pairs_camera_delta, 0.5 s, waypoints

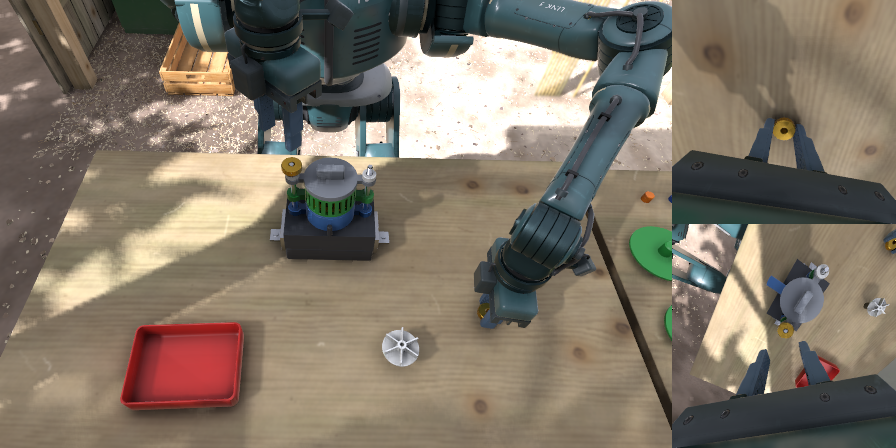R -73 -121 565, -2 59 81, 70 59 -41, 42. L 236 133 675, -3 58 82, -16 80 -57, 28. Base. Camera 640, 2 -58 -81

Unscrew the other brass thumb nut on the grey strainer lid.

R: position x=+12 y=+2 z=-1 rotation rx=-0.6 ry=+13.7 rz=+18.9 | L: position x=-1 y=+1 z=+2 rotation rx=+0.4 ry=+0.5 rz=-0.3 grip=-10 | base forward=+0 left=+0 turn_left=+0.0
